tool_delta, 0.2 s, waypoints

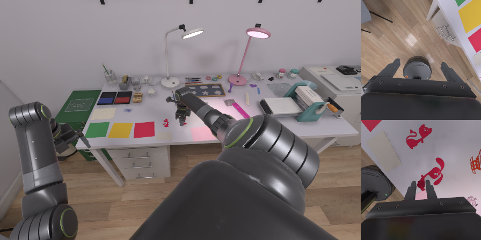R 16 690 611, 0 100 0, 35 0 94, 25. L -400 509 286, 0 100 0, 66 0 75, 110. Camera 1499, 0 74 67, 100 0 0

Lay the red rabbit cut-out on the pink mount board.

R457492493500500500499 L498501499500500500500
